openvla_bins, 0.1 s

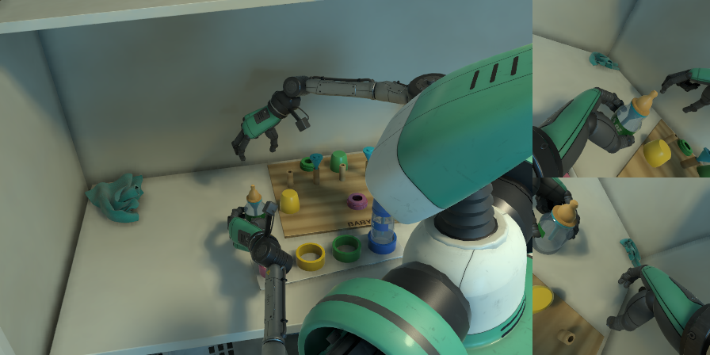R -24 -69 1393, -2 61 79, -96 21 -19, 68, tips 15 5 124, 24 88 125, 7 88 125, -10 40 66, -21 39 59. L -30 92 1290, 28 -27 92, 96 10 -26, 45, tips 16 -13 124, 24 -72 125, 6 -73 126, -10 -43 56, -22 -42 51. Base. Camera 883, -6 -82 -57

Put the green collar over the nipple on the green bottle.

138 126 140 128 139 136 180 128 128 128 128 128 128 128 128 128 128 128 128 128 128 128 128 128 128 128 128 128 80 128 128 128 128 128 128 128 128 128 128 128 128 128 128 128 128 128 128
